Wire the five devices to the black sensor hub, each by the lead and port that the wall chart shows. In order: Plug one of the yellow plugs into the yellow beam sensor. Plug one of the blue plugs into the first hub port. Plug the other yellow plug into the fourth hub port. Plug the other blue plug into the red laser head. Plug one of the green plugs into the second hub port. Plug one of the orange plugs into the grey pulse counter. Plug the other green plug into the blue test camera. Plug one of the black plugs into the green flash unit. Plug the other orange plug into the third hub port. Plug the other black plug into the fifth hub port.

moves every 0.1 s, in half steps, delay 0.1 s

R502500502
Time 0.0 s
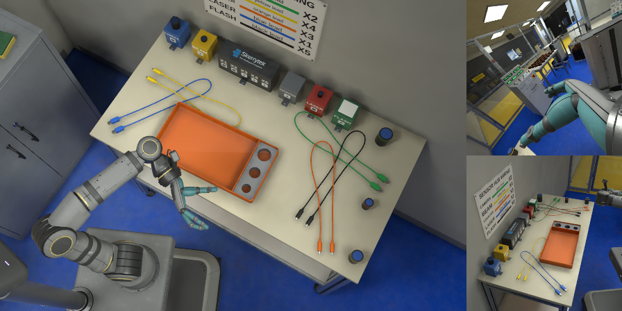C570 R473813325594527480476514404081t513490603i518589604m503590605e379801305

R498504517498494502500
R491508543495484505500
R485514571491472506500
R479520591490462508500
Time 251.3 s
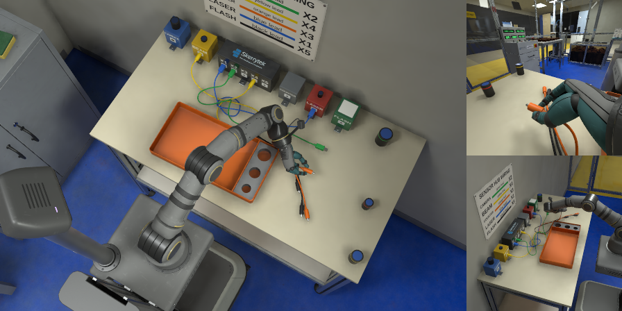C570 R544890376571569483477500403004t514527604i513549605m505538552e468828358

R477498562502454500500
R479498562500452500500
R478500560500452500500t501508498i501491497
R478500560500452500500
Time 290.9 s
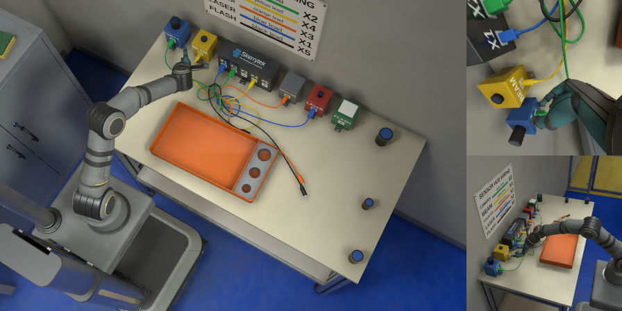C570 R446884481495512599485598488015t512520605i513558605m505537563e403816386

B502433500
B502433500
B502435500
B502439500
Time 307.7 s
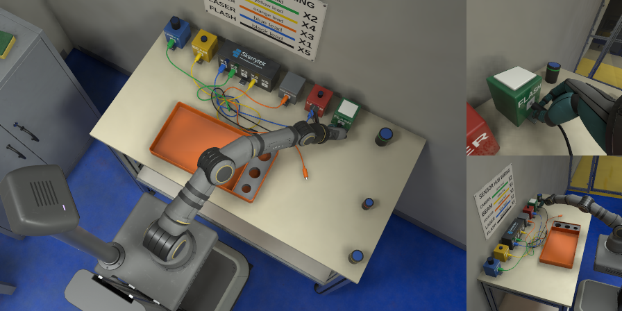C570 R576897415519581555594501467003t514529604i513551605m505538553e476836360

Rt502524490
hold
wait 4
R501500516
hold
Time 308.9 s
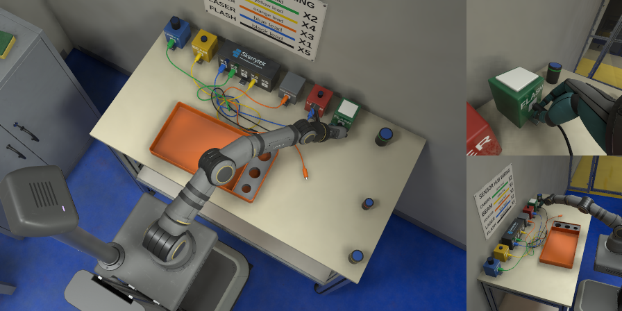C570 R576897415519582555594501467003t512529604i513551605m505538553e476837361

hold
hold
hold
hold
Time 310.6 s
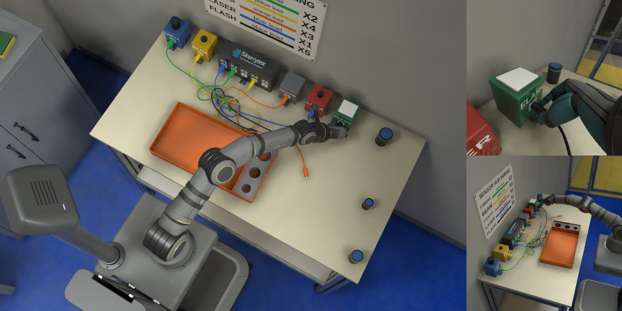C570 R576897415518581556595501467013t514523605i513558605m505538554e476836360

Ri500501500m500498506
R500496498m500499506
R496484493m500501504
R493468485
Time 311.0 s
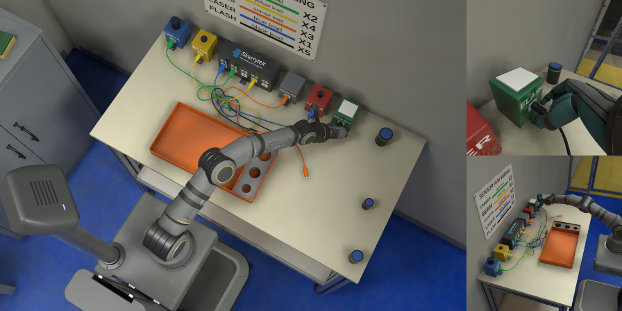C570 R576897415518581556595501467015t513520605i513559605m505536560e476836360

R487454476
R481450467m500500501
R480454465
R481464467
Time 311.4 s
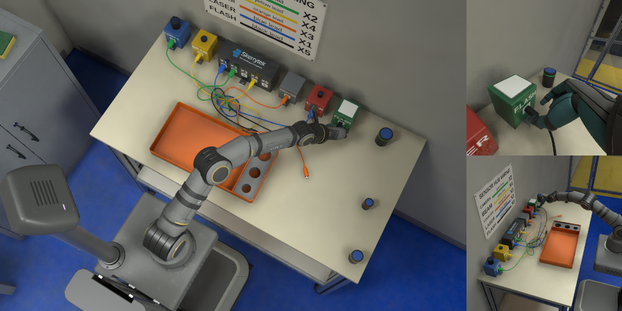C570 R573889410519581556595501467015t513520605i513559605m505536562e472827357

R487476478
hold
hold
hold
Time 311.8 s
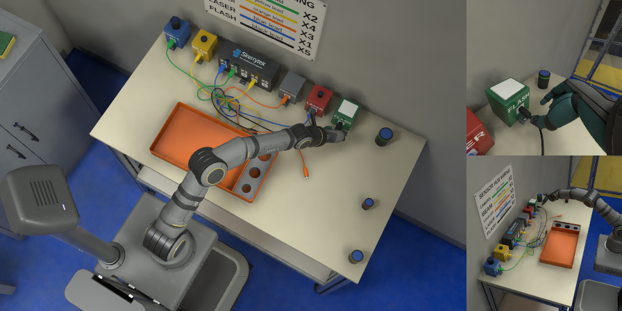C570 R571886408518581556595501468015t513520605i513559605m505536562e471823356

R492502492498510500500t500497500i500502500
R482506482496522501500t500492500i500508500
R474508477495534503500t500491500i500509500
R473506477495540503500
R475502479495544503500
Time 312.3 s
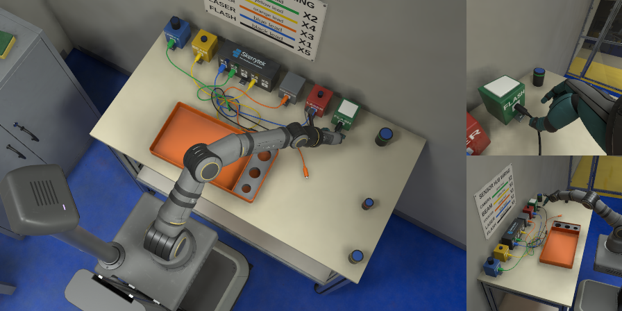C570 R569887405524582551590501456026t513513605i513566605m505536562e464824362

R473502479494546501500
R475502479494546501500
R475502479495546503500
R475502479495546503500
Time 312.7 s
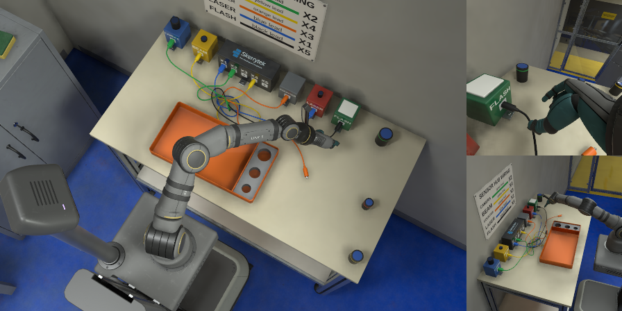C570 R565887401534584542577501436029t513511605i513568605m505536562e457829367

R473502477495546503500
R473502477495546503500
R474502477497546505500
R477504478497544505500
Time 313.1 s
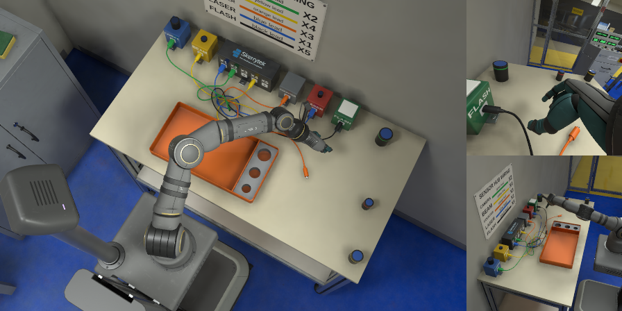C570 R561888397542586530557500418029t513511605i513568605m505536562e454834371

R477504478497544507500
R477504478497544507500
R477504478497546507500
R477504478497546507500
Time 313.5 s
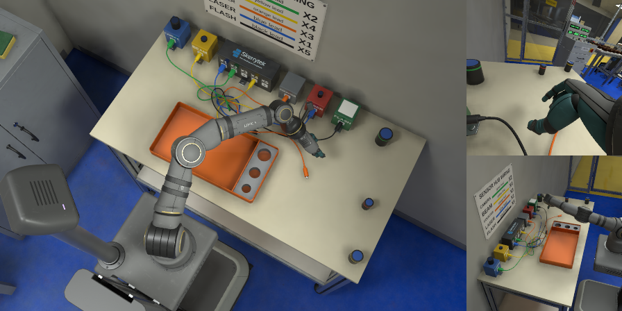C570 R557888393546587517534501406029t513511605i513568605m505536562e455839373

R477504478497544507500
R477506478499544506500
R476508477499544506500
R479508478499544506500
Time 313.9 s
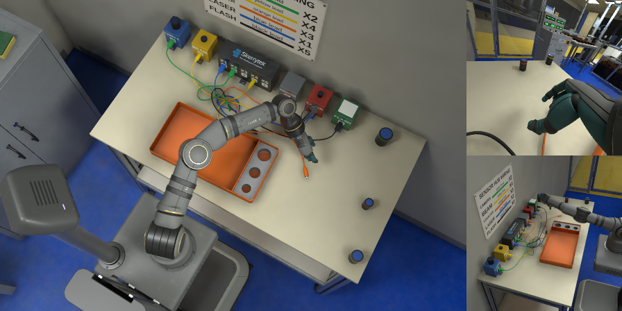C570 R552889388545589502504500400029t513511605i513568605m505536562e462844372

R478508476499544506500
R476514475502542508500
R471518470501536506500
R468524466501524504500
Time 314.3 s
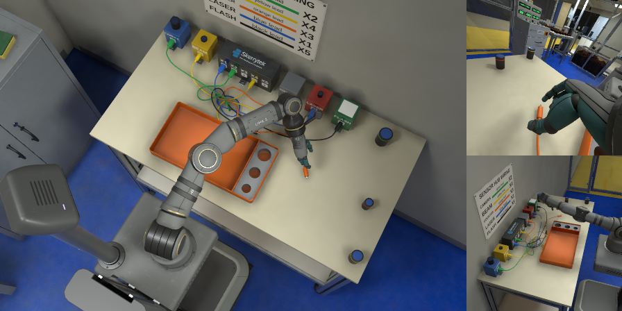C570 R548891384541591491479500402029t513511605i513568605m505536562e467846370

R466526467
R476520475
hold
hold
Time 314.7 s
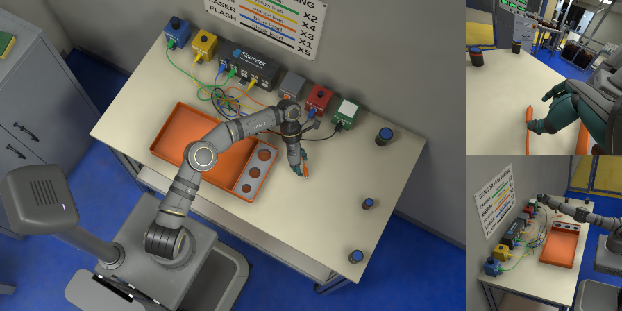C570 R543895379539591489471500404029t513511605i513568605m505536562e462844372

hold
R500500500
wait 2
R513514495
R523526491
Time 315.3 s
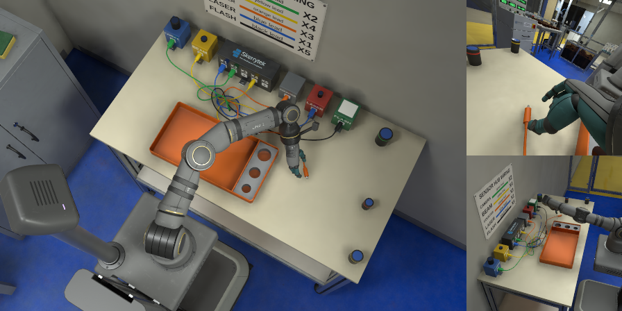C570 R543896378539591488471500404029t513511605i513568605m505536562e462844372

R525536491
R519536492
R509534496
R506530499
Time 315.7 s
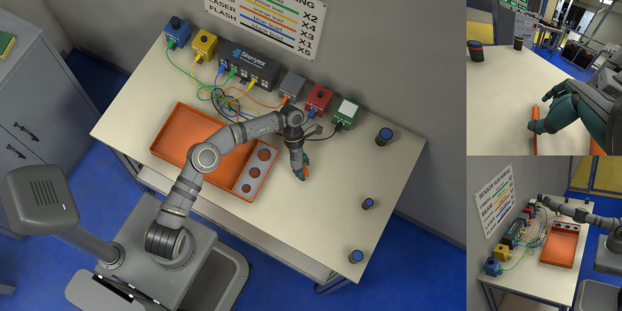C570 R546902377539591488471500404029t513511605i513568605m505536562e465848371

R502522500
hold
hold
Rt500504500i500497500
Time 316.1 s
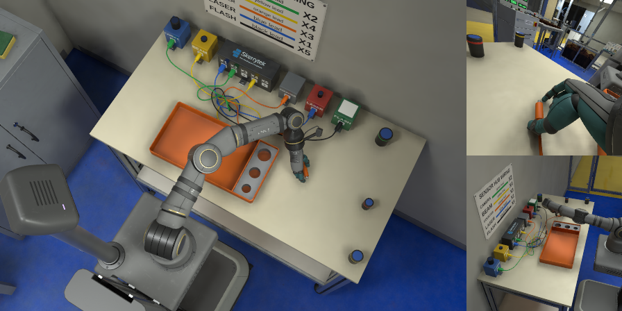C570 R547905377539591488472500404029t513511605i513568605m505536562e466850371

Rt499506500i499495500
hold
Rt499505500i500495500
Rt499505500i500495500
Rt500503499
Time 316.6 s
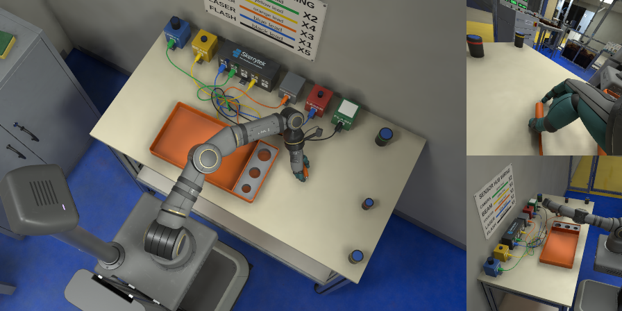C570 R547905377539591488471500404023t513515605i512565605m505536562e466850371

Rt500508499i501492499m500500498
Rt500512498i501488498m500500497
R500502502500496500500
R500500502500484500500t500509498i501491498m500500497
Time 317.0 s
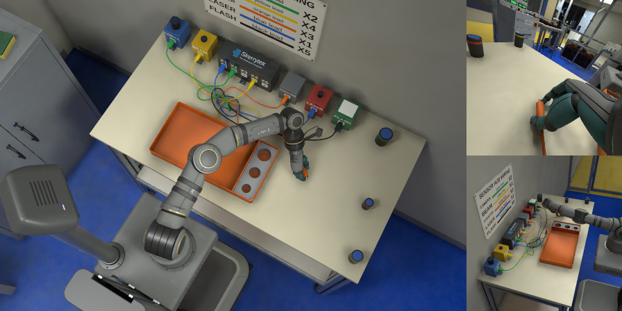C570 R547905377539591488472500404010t514523604i513555605m505536560e466850371

R500500502500470500500t499504499i500496499m500500497
R500500502500458500500t499501500i500499500
R498498502500454500500t499499501i500501501m500500497e438474518
R499498504500452500500m500501499
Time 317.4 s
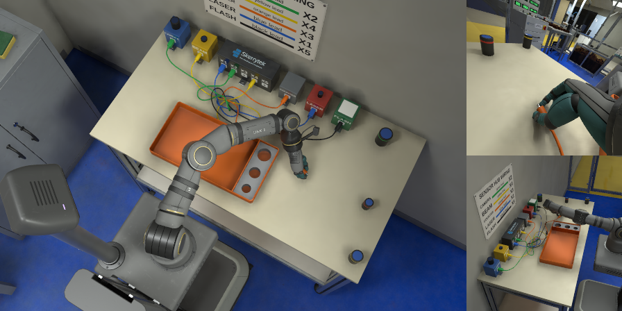C570 R547905378541591496489500401005t514527603i513552604m505537557e458845374

R499500504500452500500
R501500504500452500500m500500502
R501500504500452500500i499500500m500499503
R501500504500454500500t499499500
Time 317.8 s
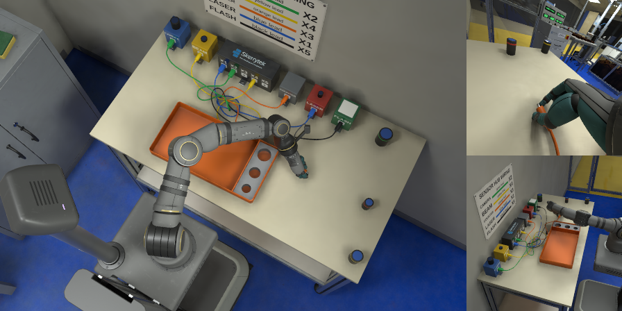C570 R547905379540591507517500402007t514526604i514553605m506537557e450840375

R501500504500454500500m500500502
R501500504500452500500m500500502
R501500504500452500500
R501500504500452500500
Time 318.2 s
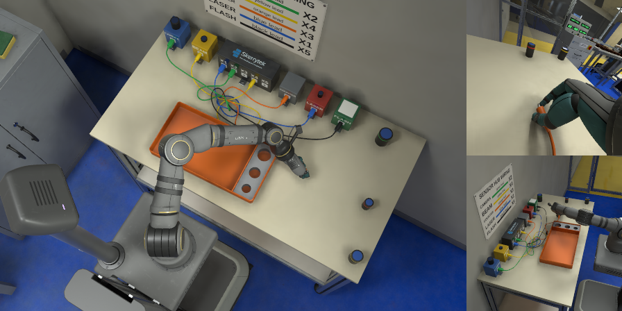C570 R547905380537591517541500409008t514525604i513554605m506536559e446836374

R501500504500454500500
R501500506500454500500m500500501
R503500505500454500500
R503500505500452500500
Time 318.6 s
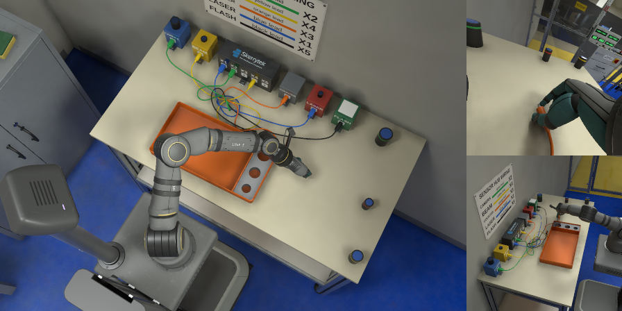C570 R546905381530591527567500426008t514524604i513554605m506536560e445827369

R503500503500452500500
R503502503500452500500
R503502503500452500500
R503502505502452500500
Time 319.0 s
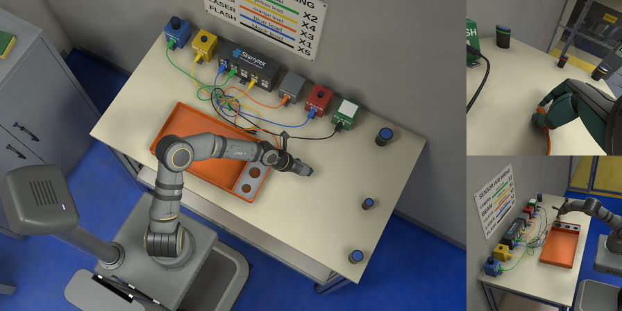C570 R546905382521592534585500448008t514524604i513554605m506536561e450818362

R504502507502454502500
R504502507500454502500
R504500507500456502500
R503500505500468500500t499500500
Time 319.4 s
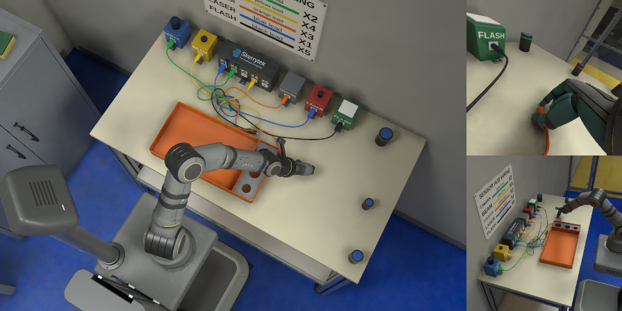C570 R547905383512591538595500469008t514524604i513554605m506536561e458813354

R503500503502482500500t500499500i500501500
Rt500499500i500502500
R500500500t500498500i500502500
Rt500498500i500503500
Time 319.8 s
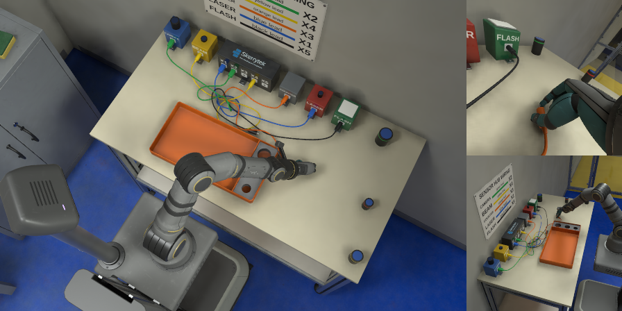C570 R547905384507591540599500484011t514523604i513555605m506536561e464810347

Rt500494500i500506500
Rt499489500i500513500m500500501
Ri500511500
Ri500509500
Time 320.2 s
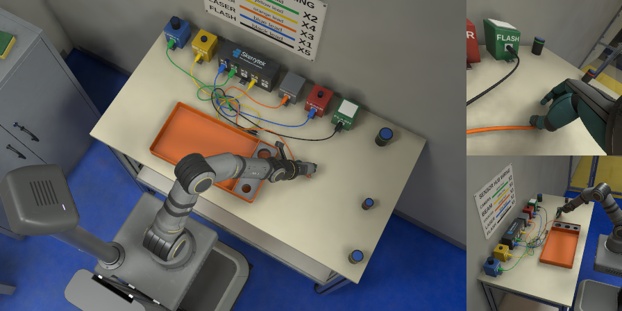C570 R547905384507591540599500484019t514517604i513562605m506536561e464810346

Rt499497500i500503500
Ri500500501
R500496500i500499500
R500480498
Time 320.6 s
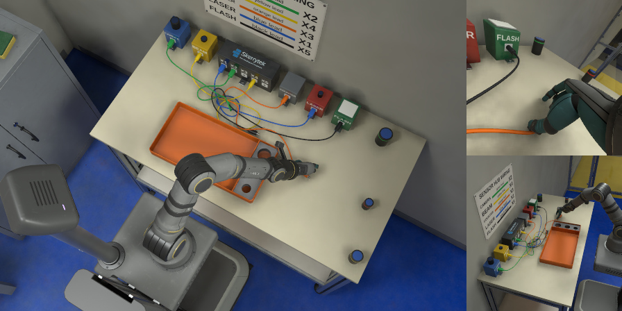C570 R547905384507591540599500484029t513511604i513569605m506536562e464810346

R499462494i500499500
R499452488
R499454484
R499470488
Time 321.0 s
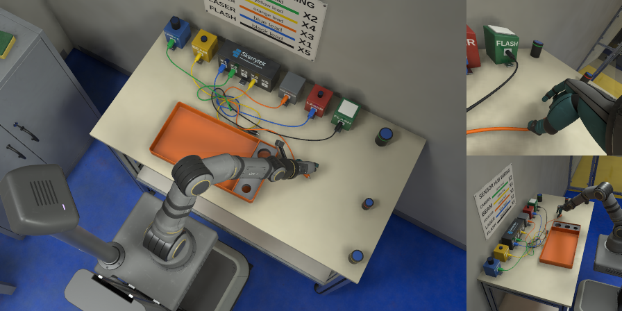C570 R546900383507591540599500484029t513510604i513568605m506536562e462807344

hold
R500496498
hold
hold
